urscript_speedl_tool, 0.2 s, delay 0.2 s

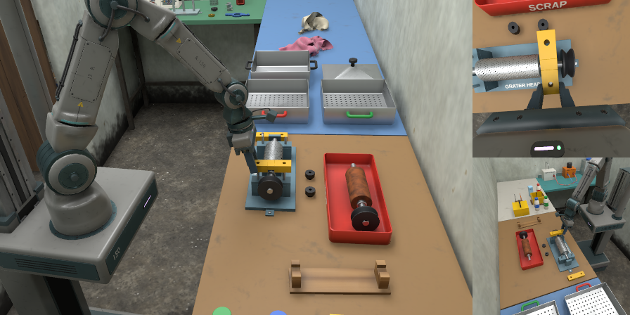R 12 686 994, 22 97 -2, -12 1 -99, 29. Camera 1647, -3 55 83, 100 5 0

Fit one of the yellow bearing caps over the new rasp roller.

speedl(in_tool([0.000, 0.000, 0.000, 0.00, 0.00, 0.00]), a=5)
rq_move(255)
